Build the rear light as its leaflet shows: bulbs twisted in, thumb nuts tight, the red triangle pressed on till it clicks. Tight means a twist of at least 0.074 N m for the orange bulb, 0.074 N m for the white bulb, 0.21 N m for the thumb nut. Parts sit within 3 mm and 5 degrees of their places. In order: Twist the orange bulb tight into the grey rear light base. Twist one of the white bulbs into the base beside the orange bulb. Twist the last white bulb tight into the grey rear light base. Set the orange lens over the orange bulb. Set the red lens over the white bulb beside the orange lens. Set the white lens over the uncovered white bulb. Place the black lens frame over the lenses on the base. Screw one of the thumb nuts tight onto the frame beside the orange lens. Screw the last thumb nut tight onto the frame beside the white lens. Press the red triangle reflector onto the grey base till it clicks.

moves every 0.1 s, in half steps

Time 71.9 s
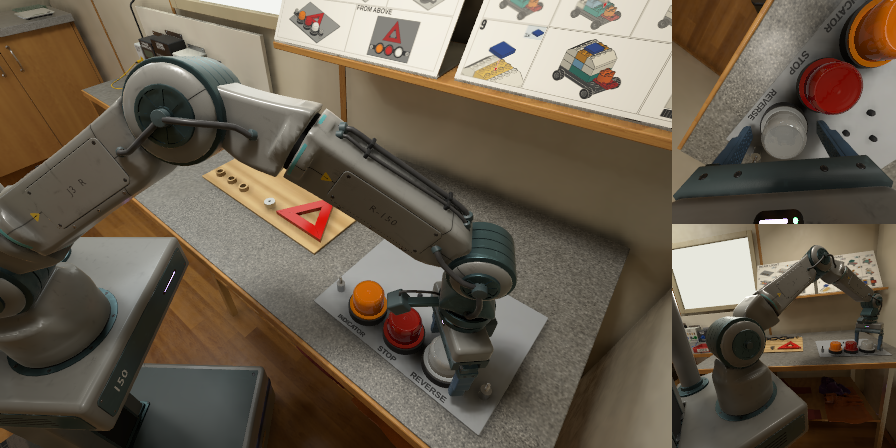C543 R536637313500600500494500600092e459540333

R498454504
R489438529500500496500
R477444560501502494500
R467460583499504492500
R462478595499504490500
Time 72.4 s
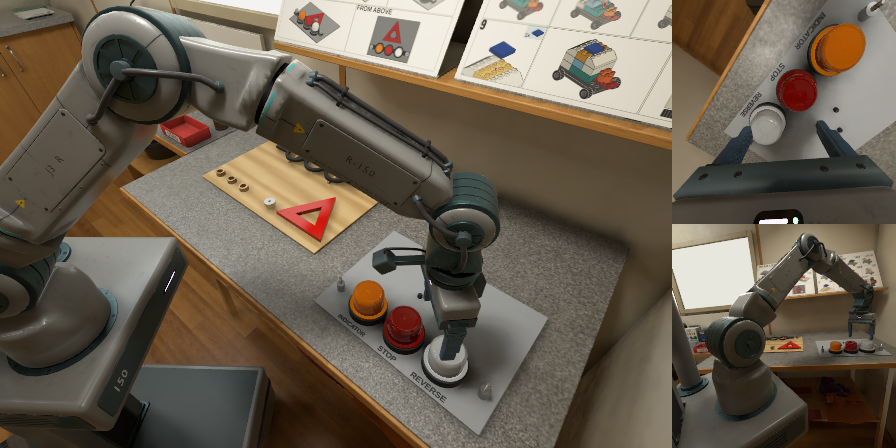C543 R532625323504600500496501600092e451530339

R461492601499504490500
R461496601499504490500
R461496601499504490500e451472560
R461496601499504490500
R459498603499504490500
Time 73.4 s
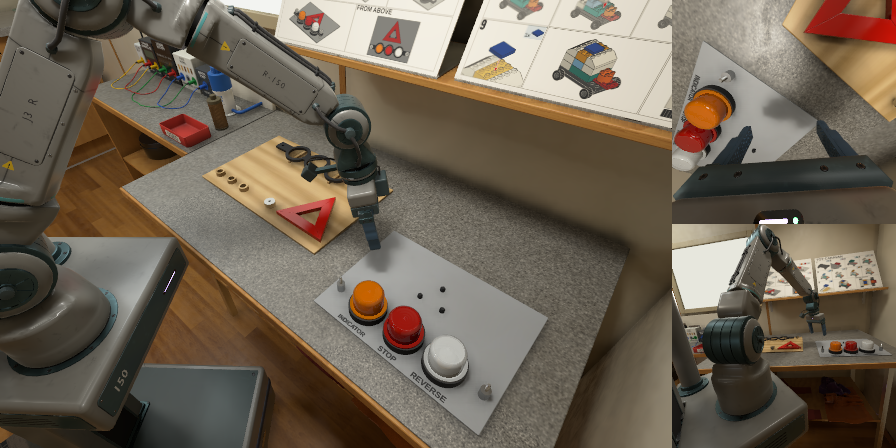C543 R512624374522598497503503600092e425518367

R461508601499504490500
R461510601501504490500
R461510601501504490500
R461510601499504490500
R461510601499504488500e446528566
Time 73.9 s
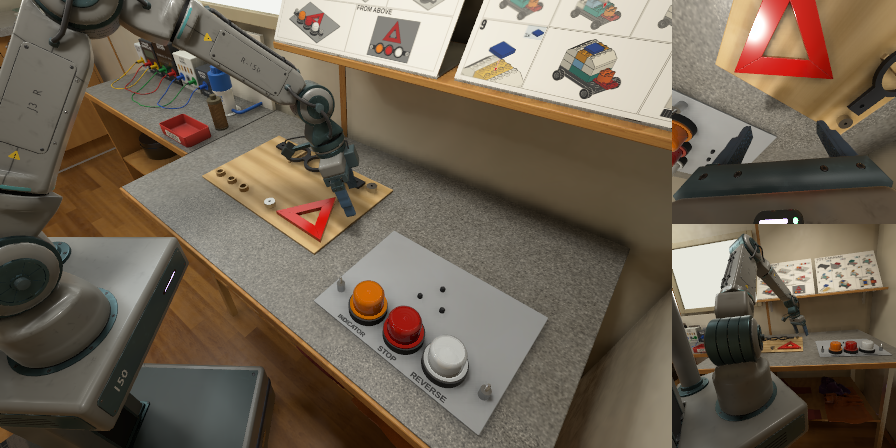C543 R501626403531595495508503600092e414521382

R459512601499502488500e444532563
R461512601501502490500e447536560
R461514601501504490500e451540558
R461514601501504490500e451544556
R461514599499504488500e451548554
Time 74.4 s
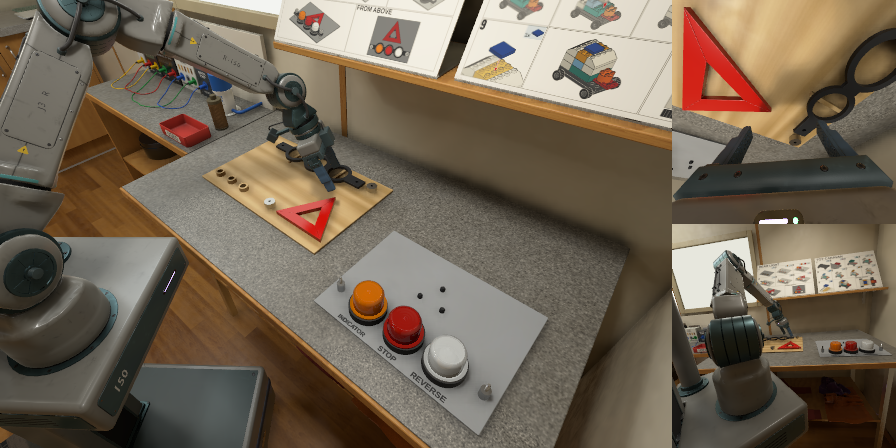C543 R490630430540592494511502599092e400531398

R461514599501504488500e454552550
R463514599501502488500e456556546
R464514593501502490500e462558543
R469514584501502492500
R477510562501502494500
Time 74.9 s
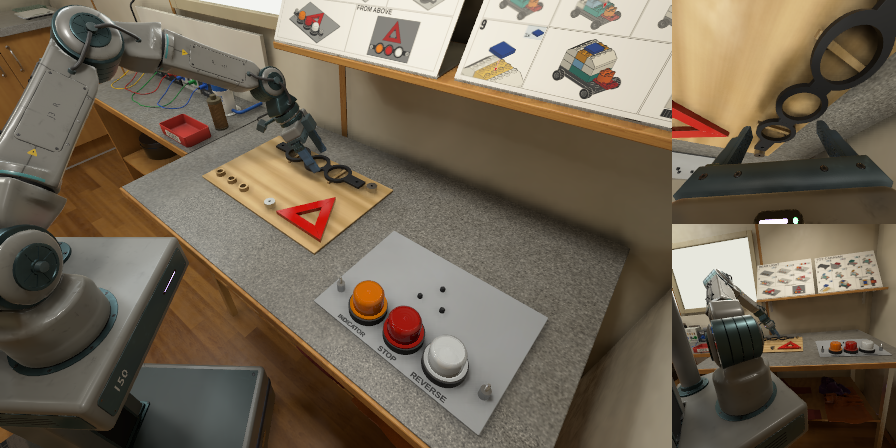C543 R480634454548588493514501599092e389545409

R484506541
R492502519500500498500
hold
hold
hold
hold
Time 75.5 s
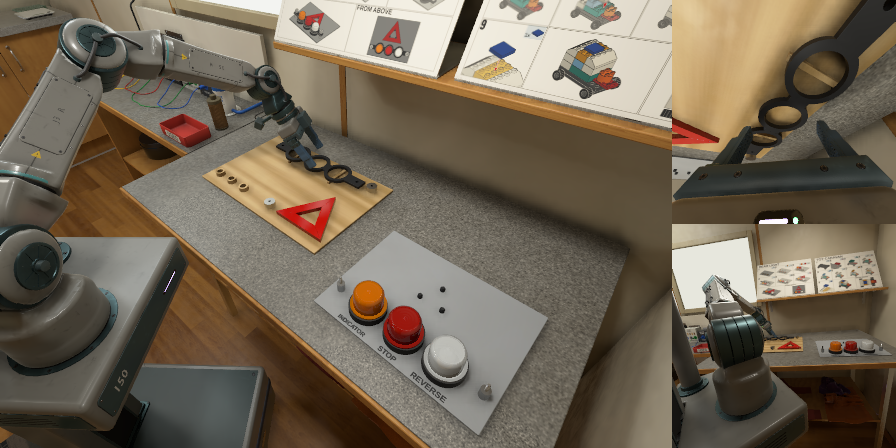C543 R478635460549587493514500599092e388549411

R500516498
R500530498
R502534498500502498500
R502524496
R500512498502500500500
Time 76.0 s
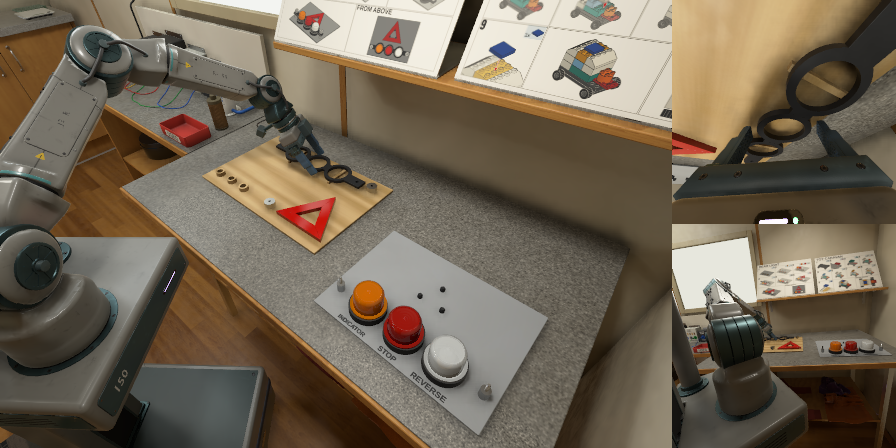C543 R478641459550586492515500599092e388552413

hold
hold
hold
hold
R500500500500500500479
hold
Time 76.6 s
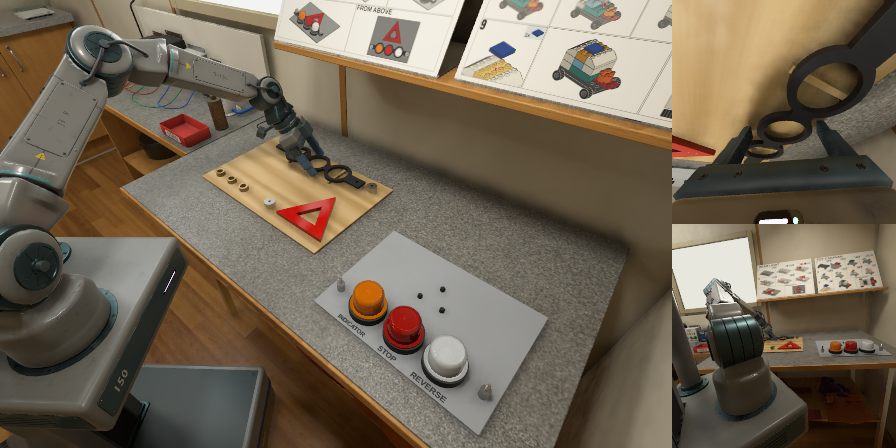C543 R478641460550587493515499599080e388552413

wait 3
R500500498500500500495
hold
hold
R500500500
R500496498
R503480492
R506462478
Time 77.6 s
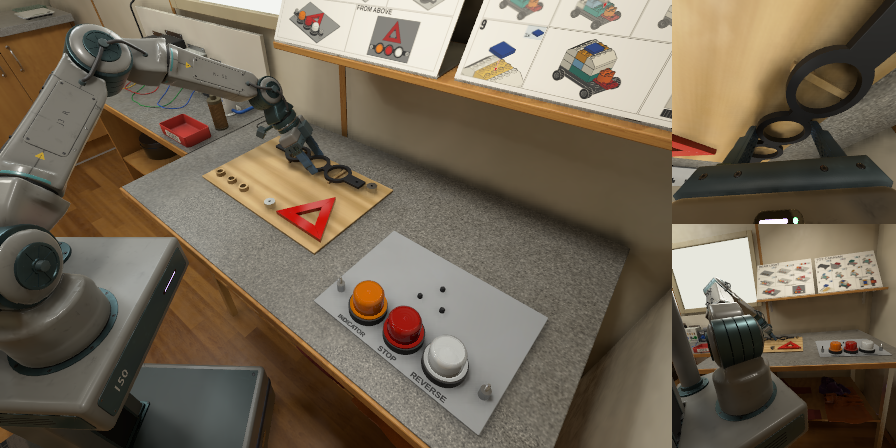C543 R478640459550587493515499599074e388551412

R517454447
R525456418
R533464400
R533474398498502500500
R533480396
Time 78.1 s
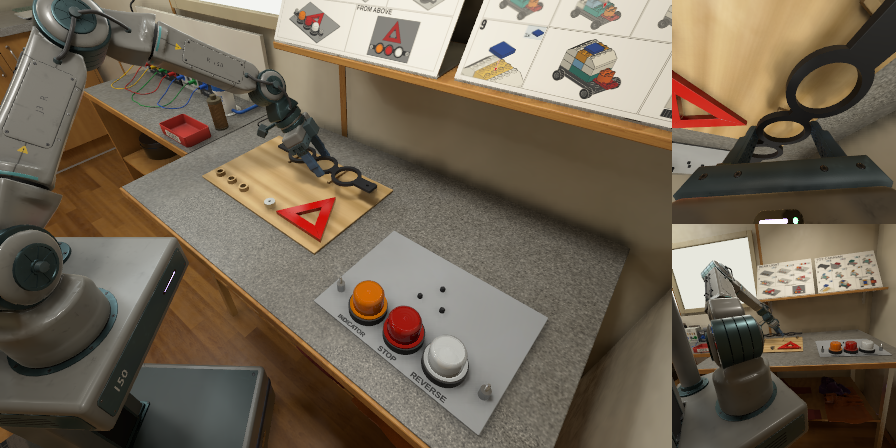C543 R485630439550586493515499599074e390536404

R533480396
R533480394
R533482394
R531484396
R531486396
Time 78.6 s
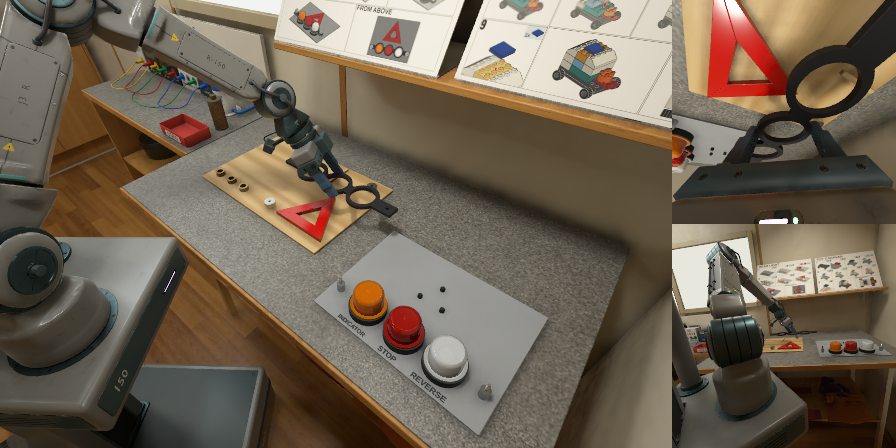C543 R493626414550586492516500599074e397524392

R533488394
R533490394
R533492394500502502500
R533494396
R533496394
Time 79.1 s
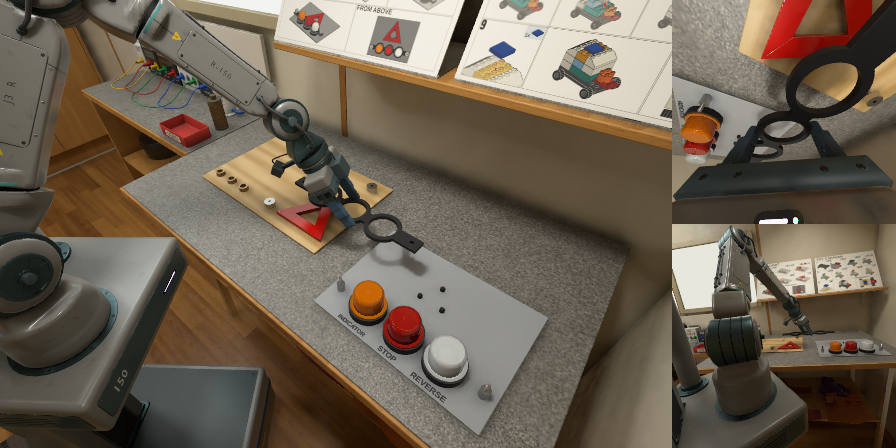C543 R503623384549587492516500599074e407516378

R533496394
R533498394
R533502394
R533502396
R533502394
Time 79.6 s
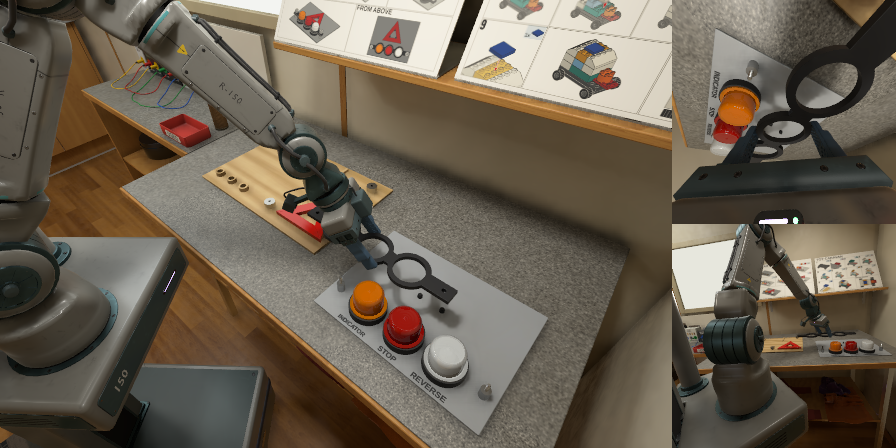C543 R512623357549587492516500599074e420511361

R535504395
R533506396
R532506404
R527508414502502500500
R519514439
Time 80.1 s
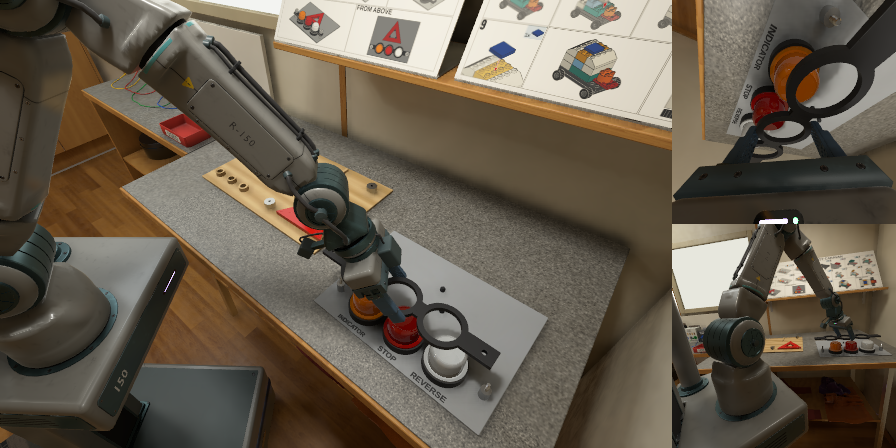C543 R520625331549587492517500599074e430511342

R511518465
R503514488
hold
hold
hold
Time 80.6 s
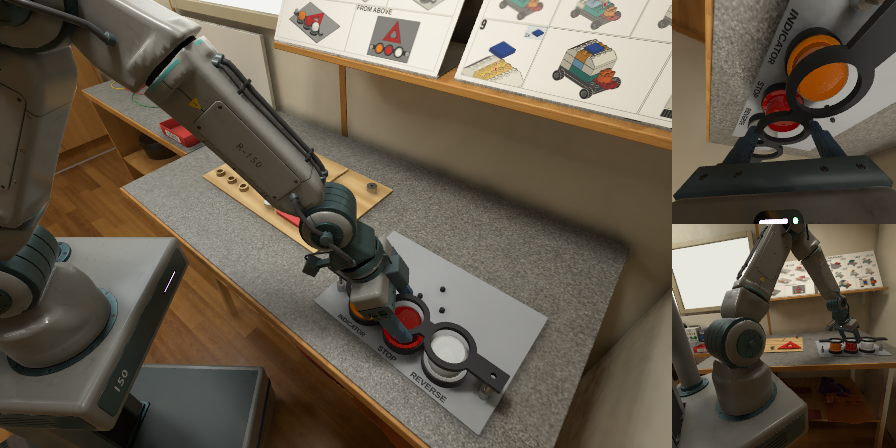C543 R522627327549587492517500599074e433513338

hold
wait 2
R502510498500498498500
R504522498
R504530498
R502528502
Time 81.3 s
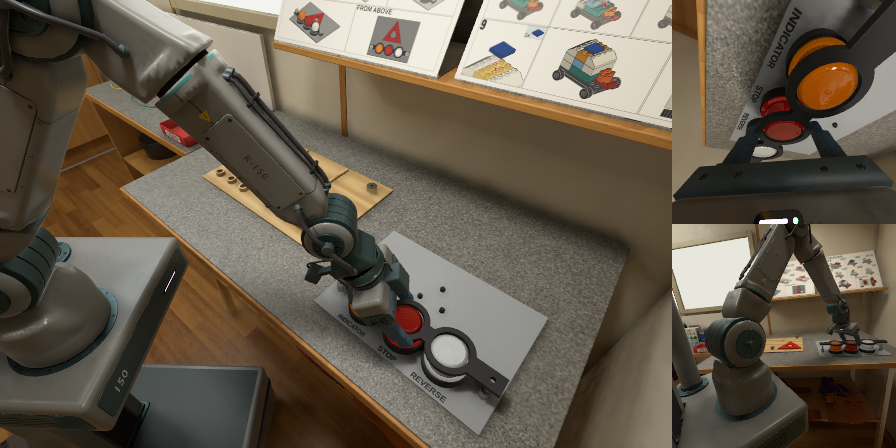C543 R523632326550586492516500599074e436514337

R500524502
R498524500
R498526500
R500526500
R500520500
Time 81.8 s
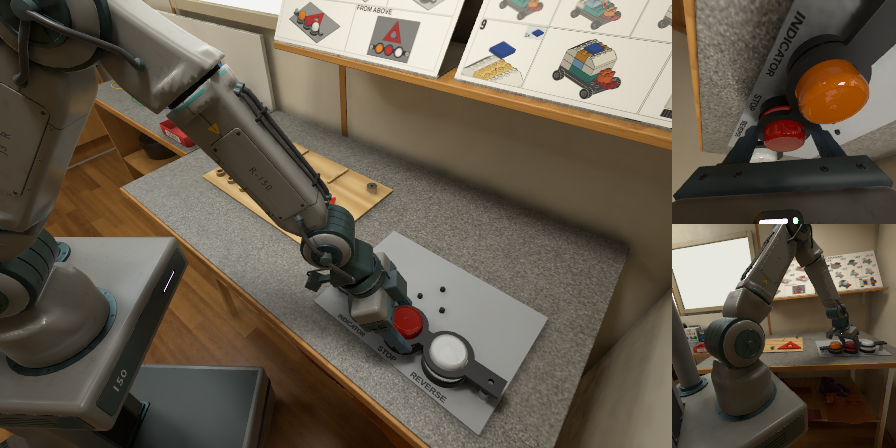C543 R523636326552585492516500599074e439517338

hold
hold
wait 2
R500508500
R500498500
R500490500
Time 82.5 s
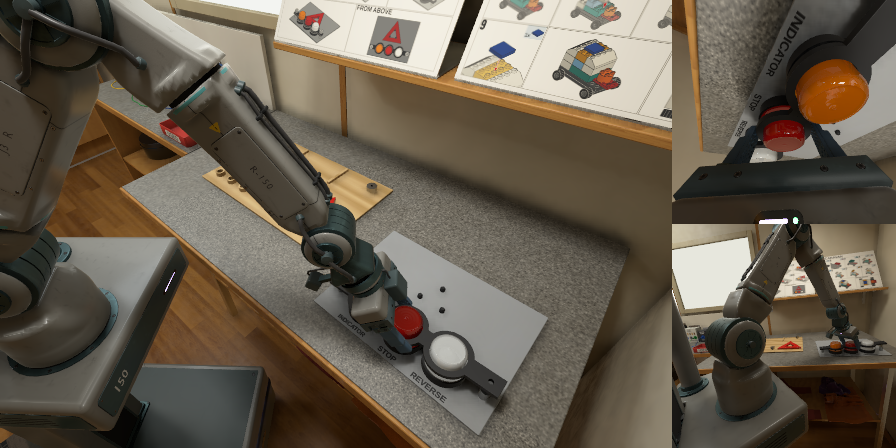C543 R522635327551586492516500599074e438517338

R500486500
R502488498
hold
R500498500
hold
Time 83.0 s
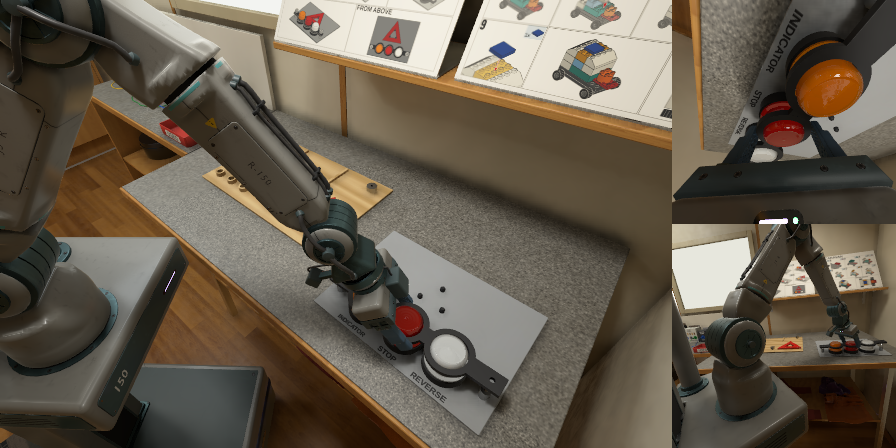C543 R523634326550586492516500599074e437516337

hold
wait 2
R498500500500500504500
R498502500501502506500
R498508500501502506500
R498514498501500506500
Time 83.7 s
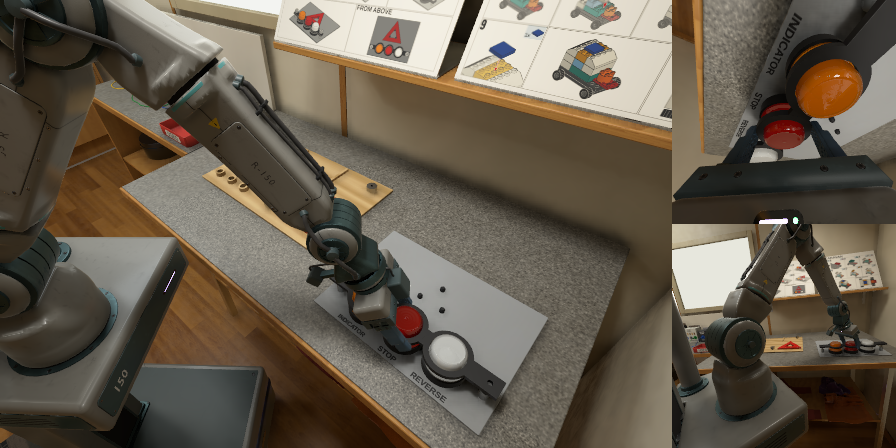C543 R522634326547588492517500599074e438516337

R498518498
R500520500
R500514502
R500506500
hold
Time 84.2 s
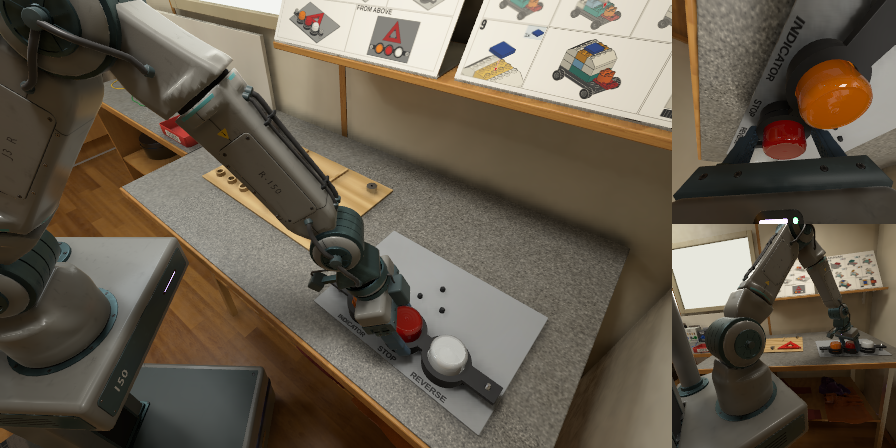C543 R522638326546589493517499599074e440518336

hold
R500500500
hold
hold
R500500500500500500514
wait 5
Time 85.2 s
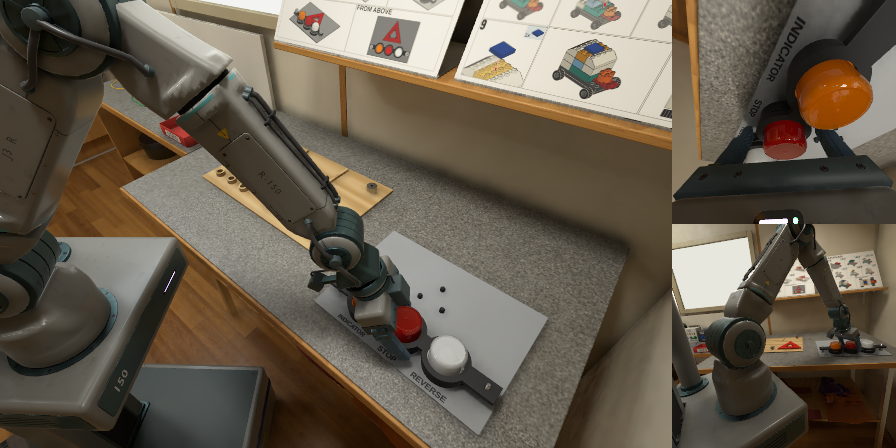C543 R522638326546589493517499599088e440518336

R500476500
R498452504
R484436523500500504500
R466438547499500508500
R448454570501500510500
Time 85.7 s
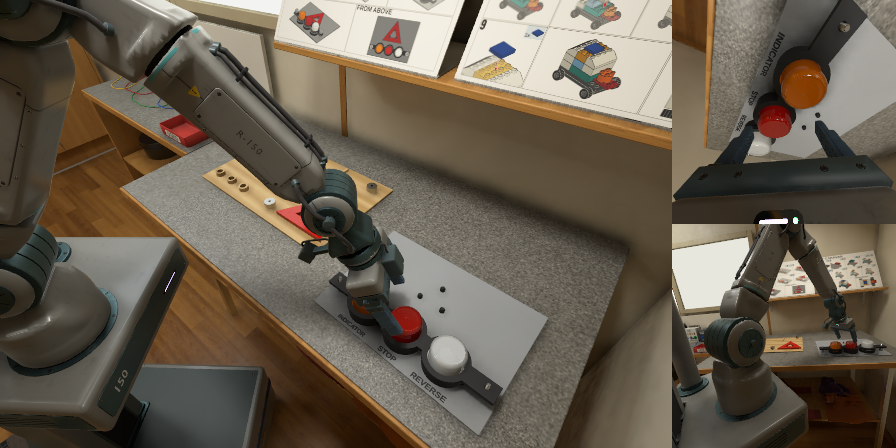C543 R517625333543590493517500599088e432512340

R435474583501498512500
R430490586501498514500
R430496590501498516500
R430498590503498514500
R430502588503500514500
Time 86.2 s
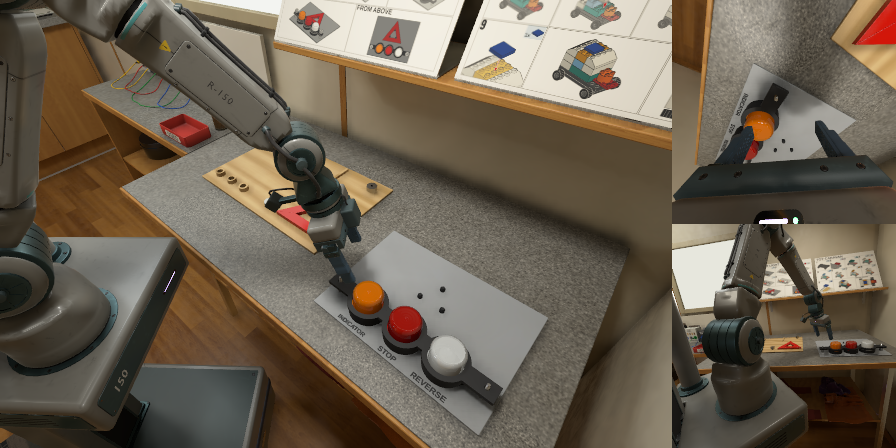C543 R499623356531595495515500599088e419507351

R430504588501498514500
R432508590501498514500
R430510590503498514500
R430512588503498514500e477504536
R430514588501498514500
